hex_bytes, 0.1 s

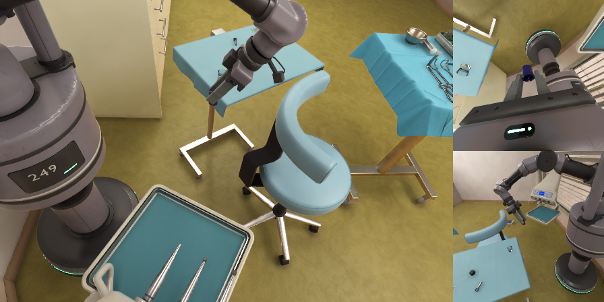R 17 497 566, -52 85 8, -16 -1 -99, 30. Camera 665, 8 80 60, 99 -11 0

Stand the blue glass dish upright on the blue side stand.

7A770D81E8767FD8C2D21
